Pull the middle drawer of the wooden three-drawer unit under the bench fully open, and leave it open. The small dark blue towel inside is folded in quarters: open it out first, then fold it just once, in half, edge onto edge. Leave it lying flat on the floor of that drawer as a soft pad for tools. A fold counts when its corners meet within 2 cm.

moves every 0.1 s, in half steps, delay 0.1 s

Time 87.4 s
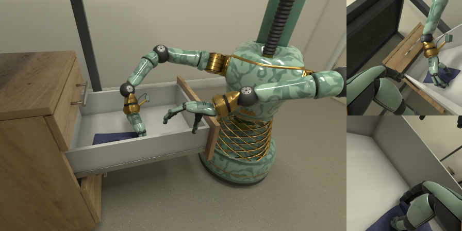C536 R475622376499600502542502410037t513514605i518561605m503566605e491554435 L511582353455589499589545502081t513510603i518411604m503411605e603538344

R500480500i500501500m500499501
R493470497t500499500i500504500
R481466493500498498500t500498500i500505500m500501500
R474468490497496496500
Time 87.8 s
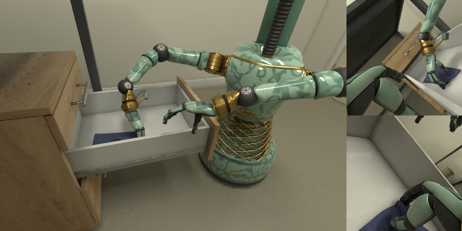C536 R473617375499600502543502410037t513514605i518563605m503565605e492553435 L511582353455589499589545502081t513510603i518411604m503411605e603538344

R475474492496496499500
R479482493496498499500
R492490497
hold
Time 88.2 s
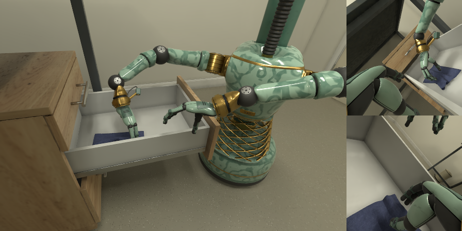C536 R468613373501600499545499411040t513513605i518566605m503565605e492554429 L511582353455589499589545502081t513510603i518411604m503411605e603538344

hold
R513504492500510502500t500504500i500498500m500498500
R524510484500522502500t500506500i500495500m500495500
R530510482500528502500
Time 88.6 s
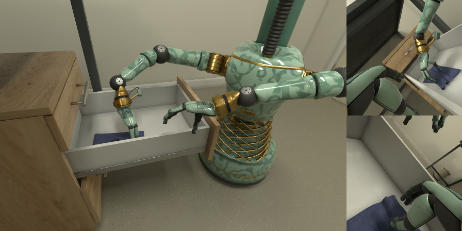C536 R469613372501600499540499408038t513515605i518565605m503564605e492553430 L511582353455589499589545502081t513510603i518411604m503411605e603538344

R529512480500528502500t500505500i500495500m500495500
R526516482500522500500t500505500i500495500m500495500
R519518489500516500500i500495500
R511520494t500504499i500498500m500499500
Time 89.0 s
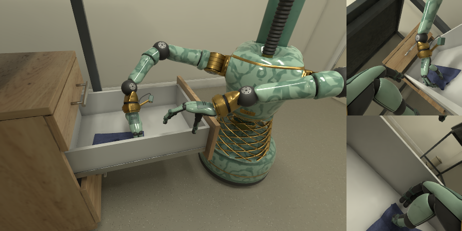C536 R475617367500600500522500402025t513521605i518558605m503558605e492550432 L511582353455589499589545502081t513510603i518411604m503411605e603538344

R506520499500502500500t500501500i500499500m500499500
R502518502t500504499i500498500m500499500
R500514502t500499500i500501500m500501500
Ri500499500m500499500
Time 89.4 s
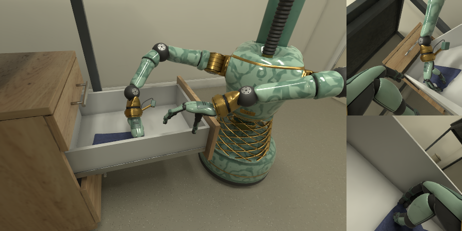C536 R475621367500600499520500402019t513524604i518556605m503556605e492552431 L511582353455589499589545502081t513510603i518411604m503411605e603538344

R502504502i500501500
hold
Rt500497501
hold
R502504502504500501500t500497501m500500501
R502504502510500503500t500496501
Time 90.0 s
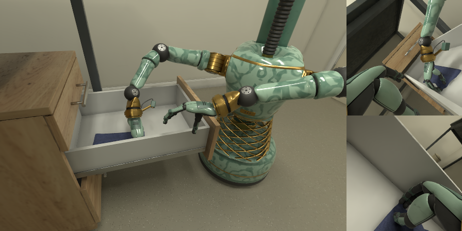C536 R475621367500600500520500402020t513524604i518556605m503556605e492552431 L511582353455589499589545502081t513510603i518411604m503411605e603538344

R501506504512500502500
R501506504510500503500
R501506504508500501500
hold
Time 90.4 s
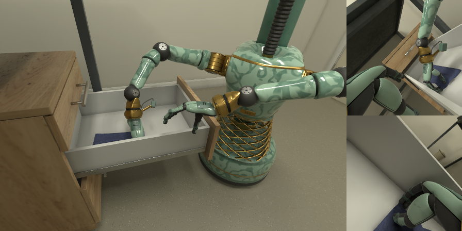C536 R475621367498600507519507402022t513522605i518556605m504556605e492550427 L511582353455589499589545502081t513510603i518411604m503411605e603538344

Rt499498500m500501500
Rt499499500i500500501
Rt500505500i500497501m500496501
Rt500506500i500496500m500496501
Rt500506500i500494500m500496501
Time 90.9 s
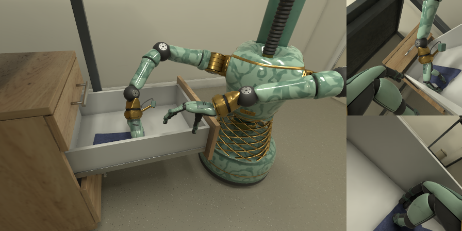C536 R475621367498600508519508402021t513522605i518555606m504555605e492550427 L511582353455589499589545502081t513510603i518411604m503411605e603538344

Rt500506500i500494500m500495500
Rt500506500i500495500
Rt500506500i500494500m500496501
Rt500506500i500494500m500496501
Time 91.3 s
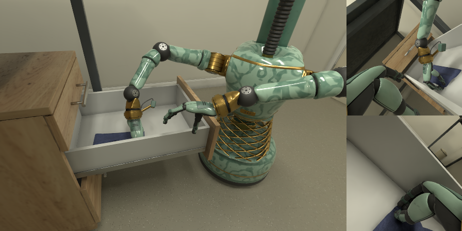C536 R475622367498600508519508402006t513529605i517548606m504548605e492550427 L511582353455589499589545502081t513510603i518411604m503411605e603538344

Rt500507499i500494499m500496500
Rt500508499i500494498m500495500
Rt500507499i500494498m500495500
Rt500508498i500497499m500499500
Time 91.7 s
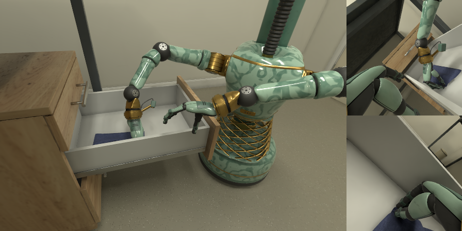C536 R475622367498600508519508402000t513531606i518543606m504544605e492550427 L511582353455589499589545502081t513510603i518411604m503411605e603538344

Rt501514496i499493498m500498499
Rt501519493i499490496m500496497
Ri499489496
hold
hold
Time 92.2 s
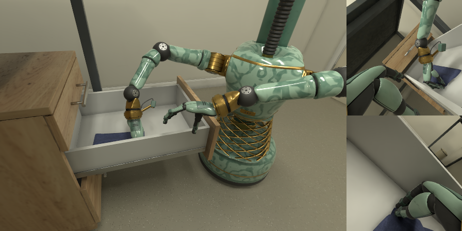C536 R475622367498600508519509402000t513532606i519543606m503543605e492550427 L511582353455589499589545502081t513510603i518411604m503411605e603538344

Rt502518494m501495498
hold
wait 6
R503504504
R503498506
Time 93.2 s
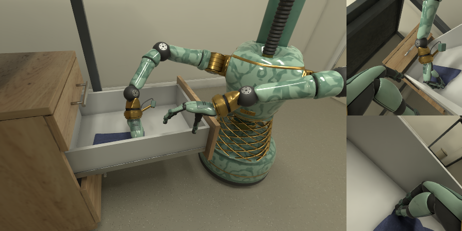C536 R475622367498600509519509402000t513534606i519540605m504544605e493550427 L511582353455589499589545502081t513510603i518411604m503411605e603538344

R501488508
R499476510
R500466512
R498462516i498494497
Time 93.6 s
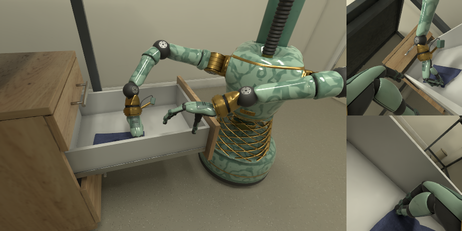C536 R475618369498600509519509402000t512536605i519539604m504544606e493548428 L511582353455589499589545502081t513510603i518411604m503411605e603538344

R498464516
R498472514
R499482510
R501492506
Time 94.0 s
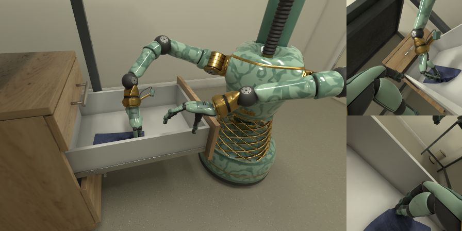C536 R474611372498600509519509402000t512536605i518540605m504544606e493545433 L511582353455589499589545502081t513510603i518411604m503411605e603538344

hold
hold
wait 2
R499490510500502500500
R495480519500504500500
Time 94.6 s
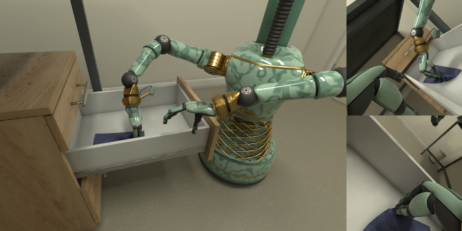C536 R474611372498600509519509402000t512536605i518540605m504544606e493545434 L511582353455589499589545502081t513510603i518411604m503411605e603538344

R493476523498506500500
R492478525
R492480527500504500500
R492482527502506502500
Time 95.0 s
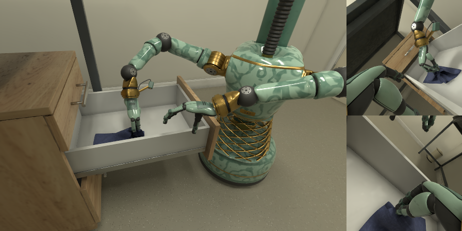C536 R471606377499600508516508402000t512536605i518540605m504544606e494544439 L511582353455589499589545502081t513510603i518411604m503411605e603538344

R494484527
R493486525500504500500
R496492515
hold
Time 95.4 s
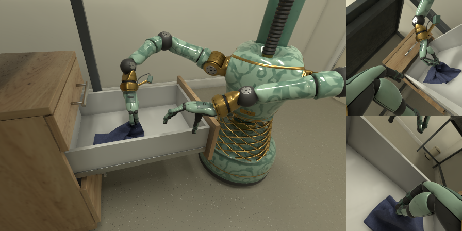C536 R470603382499600508512508401000t512536605i518540605m504544606e495544444 L511582353455589499589545502081t513510603i518411604m503411605e603538344

hold
hold
R499496520506498501500
R492492542510496503500e503508518
R489490552512496502500
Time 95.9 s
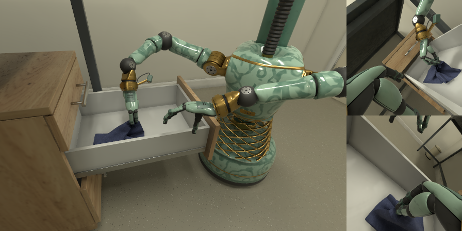C536 R469603385499599511513511401000t512536605i518540605m504544606e495544445 L511582353455589499589545502081t513510603i518411604m503411605e603538344

R488494558514496502500
R488500560517496504500
R490508558519494503500e508476499
R490514558519492503500e508466489
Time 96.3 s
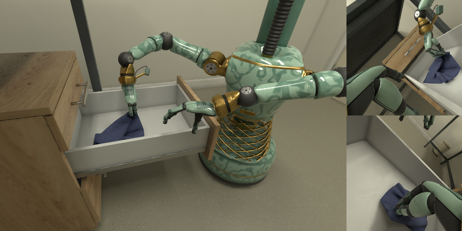C536 R466602397496598521515521403000t512536605i518540605m504544606e496545450 L511582353455589499589545502081t513510603i518411604m503411605e603538344

R490520556519492505500e505478489
R491528554519492505500e503488492
R493532551519494503500e500490486
R495534547515494504500e497492482
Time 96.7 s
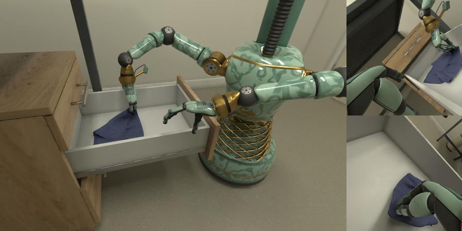C536 R463606410492594534520535408000t512536605i518540605m504544606e498539449 L511582353455589499589545502081t513510603i518411604m503411605e603538344

R498536541513496504500e497494482
R499532533510496503500e495500482
R497524525506496501500e494504485
R500512514504498501500
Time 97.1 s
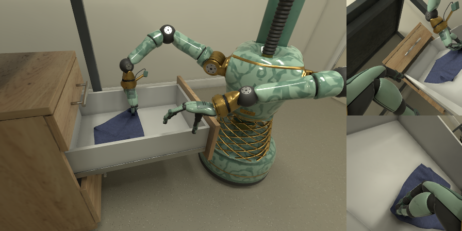C536 R461614419488590543523544413000t512536605i518540605m504545606e498537445 L511582353455589499589545502081t513510603i518411604m503411605e603538344

hold
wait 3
Rt502515495
Rt502508497i499498499m500498498
Rt501495499i500508501m500507499
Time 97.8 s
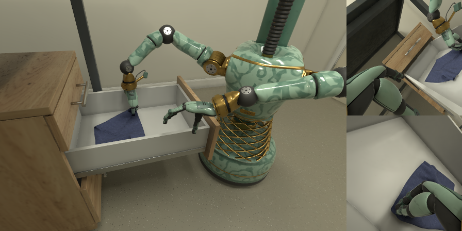C536 R461616421488589544524546414000t512536605i518540605m504545606e498537444 L511582353455589499589545502081t513510603i518411604m503411605e603538344

Rt501486500i500515501m500512500
Rt501484500i500516501m500512500
Ri499511500
Rt500495500m500503500
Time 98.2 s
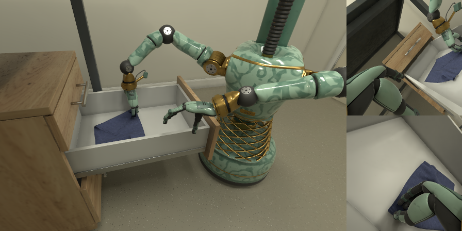C536 R461616421488589544523546414019t513524605i518555606m504556605e498537444 L511582353455589499589545502081t513510603i518411604m503411605e603538344

hold
Ri500501500
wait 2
Re499500490
hold
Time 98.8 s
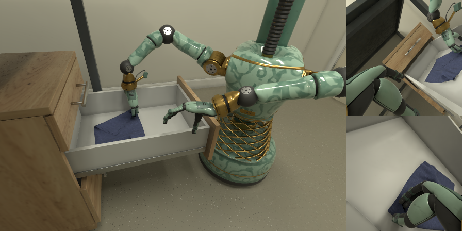C536 R461616421488589544524546414024t513521605i518558605m504558605e498537444 L511582353455589499589545502081t513510603i518411604m503411605e603538344

R502502502
R502500500
R502482498
R503464493498504500500e508478487
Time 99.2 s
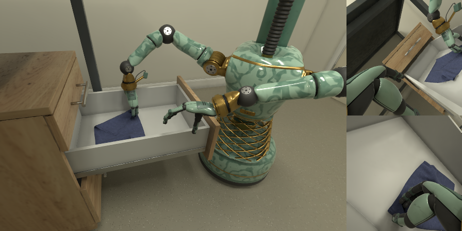C536 R461615421488589544524546414024t513521605i518558605m504558605e498537443 L511582353455589499589545502081t513510603i518411604m503411605e603538344

R498466486490526501500e511472480
R493476481482548505500e510478486
R489484479479558505500e509484491
R489488477477562505500e508486497
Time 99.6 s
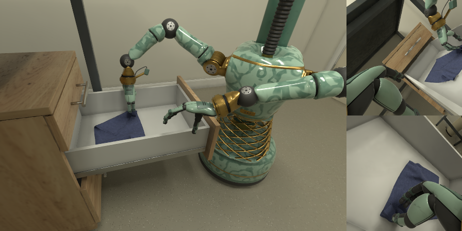C536 R460609417496593538500538407024t513521605i518558605m504558605e500531441 L511582353455589499589545502081t513510603i518411604m503411605e603538344

R489488477477562505500e508486497
R489488479476562503500e509486493
R489490481479562505500
R489494479481562507500
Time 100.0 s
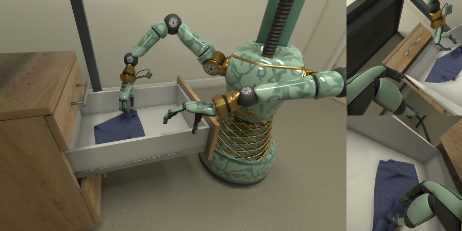C536 R457607411507598520455521413024t513521605i518558605m504558605e503527440 L511582353455589499589545502081t513510603i518411604m503411605e603538344

R489498479487562508500
R489502481493564507500
R489504481495564509500
R487506482497564508500
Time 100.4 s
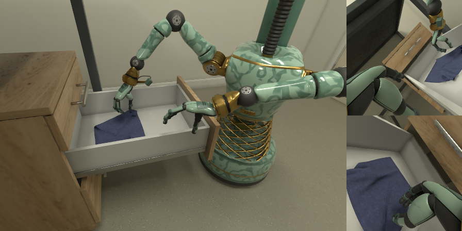C536 R455607406508599507418510444024t513521605i518558605m504558605e505523434 L511582353455589499589545502081t513510603i518411604m503411605e603538344

R487506482497564508500
R487506482497566508500
R487506482497566508500
R488506484497564508500
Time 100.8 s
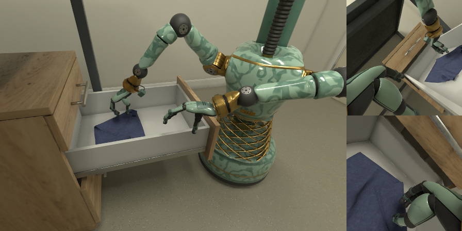C536 R451609402504600502400504491024t513521605i518558605m504558605e509524414 L511582353455589499589545502081t513510603i518411604m503411605e603538344

R488508486499564506500
R488508486499566506500
R490510485499566504500
R491510491500564502500
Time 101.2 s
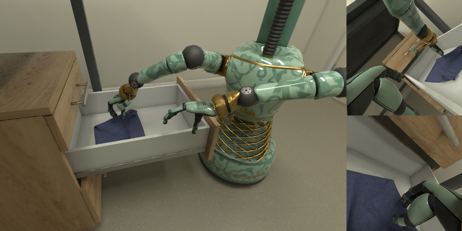C536 R448611398500600500408500540024t513521605i518558605m504558605e519541387 L511582353455589499589545502081t513510603i518411604m503411605e603538344

R491510495502558502500
R492510497500552502500
R494508499500546502500
R496504499500536502500
